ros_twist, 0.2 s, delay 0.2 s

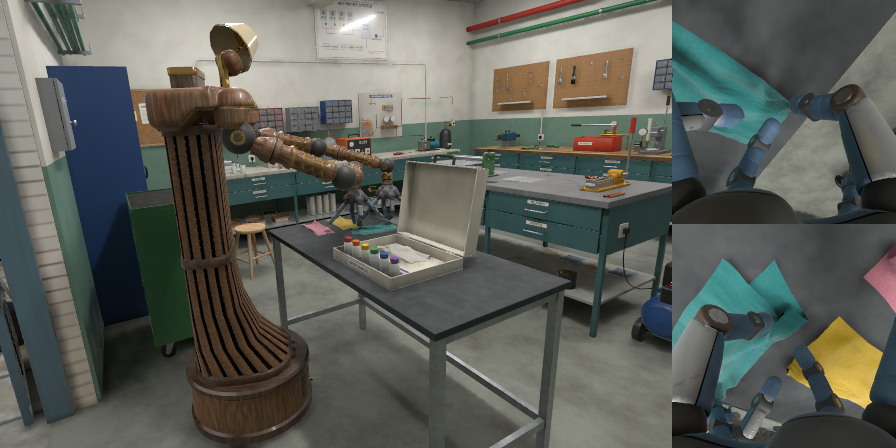R 618 211 50, 0 0 -100, -15 99 0, 41, tips 0 -31 179, 146 0 157, 0 30 179, -145 0 159. L 807 262 49, 0 0 -100, -9 100 0, 21, tips 0 22 176, 144 0 159, 0 -19 175, -144 0 159. Base. Camera 203 -1811 590, 14 96 -26, 99 -16 -5

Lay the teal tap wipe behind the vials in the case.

right_twist: {linear: {x: 0.003, y: 0.001, z: -0.047}, angular: {x: 0.00, y: 0.00, z: 0.00}}
right_gripper: {position: 0.041}
right_thumb: {thumb_x: 0.000, thumb_y: 0.000, thumb_z: 0.000}
right_index: {index_x: 0.000, index_y: 0.000, index_z: 0.000}
right_middle: {middle_x: 0.000, middle_y: 0.000, middle_z: 0.000}
right_ring: {ring_x: 0.000, ring_y: 0.000, ring_z: 0.000}
left_twist: {linear: {x: -0.001, y: -0.001, z: -0.045}, angular: {x: 0.00, y: 0.00, z: 0.00}}
left_gripper: {position: 0.029}
left_thumb: {thumb_x: 0.000, thumb_y: 0.079, thumb_z: 0.043}
left_index: {index_x: 0.053, index_y: 0.000, index_z: -0.042}
left_middle: {middle_x: 0.000, middle_y: -0.108, middle_z: 0.065}
left_ring: {ring_x: -0.052, ring_y: 0.000, ring_z: -0.039}
cmd_vel: {linear: {x: 0.000, y: 0.000}, angular: {z: 0.00}}
